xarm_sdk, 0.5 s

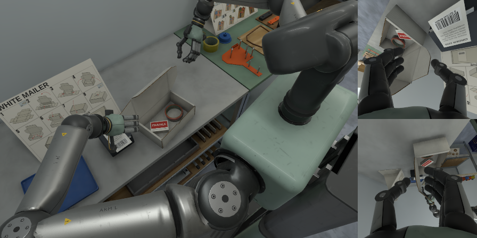R 601 -250 222, -8 67 -74, -100 -1 9, 30, tips 0 -24 145, 23 23 147, 0 23 147, -23 23 147. L 533 165 193, 19 -57 -80, 77 59 -24, 60, tips 0 40 145, 23 -37 147, 0 -38 147, -23 -38 147. Base. Camera 37 375 961, 39 -40 -83, -73 -68 -2
right.set_servo_cartesian([600.9, -250.4, 222.4, 173.1, 41.8, -93.9])
right.set_gripper_position(201)
right.move_thumb(0.0, -24.2, 145.1)
right.move_index(23.0, 22.9, 146.7)
right.move_middle(0.0, 23.3, 146.9)
right.move_ring(-23.0, 23.2, 147.0)
left.set_servo_cartesian([532.6, 165.3, 192.5, -163.6, 33.3, 136.6])
left.set_gripper_position(402)
left.move_thumb(0.0, 39.6, 144.7)
left.move_index(23.0, -37.5, 146.6)
left.move_middle(0.0, -37.7, 146.6)
left.move_ring(-23.0, -38.2, 146.8)
base.move(0.0, 0.0, 0.0)

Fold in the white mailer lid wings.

right.set_servo_cartesian([607.3, -232.5, 221.5, 173.1, 41.8, -93.9])
right.set_gripper_position(200)
right.move_thumb(0.0, -24.3, 145.2)
right.move_index(23.0, 22.6, 147.3)
right.move_middle(0.0, 23.2, 146.9)
left.set_servo_cartesian([574.9, 179.3, 220.9, -172.5, 41.6, 103.2])
left.set_gripper_position(405)
left.move_thumb(0.0, 39.9, 144.7)
left.move_index(23.0, -37.8, 146.6)
left.move_middle(0.0, -37.7, 146.7)
left.move_ring(-23.0, -38.7, 146.8)
base.move(0.1, 0.2, 0.0)
